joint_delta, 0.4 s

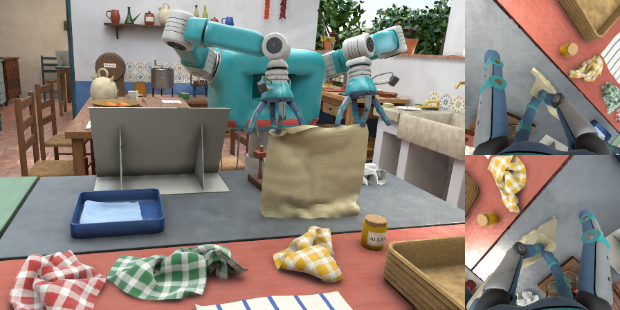R joints 102 51 -92 87 -82 74 60, 554 -193 244, 22 -1 -98, -97 8 -22, 0, tips 0 -5 121, 75 0 122, 0 8 122, -75 0 122. L joints 106 32 -89 74 -86 71 60, 580 52 262, 34 -5 -94, 94 -7 35, 0, tips 0 -1 123, 83 0 119, 0 -9 126, -76 0 122. Torso joints 475. Base. Camera 1489 -644 452, -91 32 -26, 32 95 4

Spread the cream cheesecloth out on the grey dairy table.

R477511494555508495533500t500525479i500500500m500464466 L479505496545520514523500t500471474i502500498m500543456r500500500
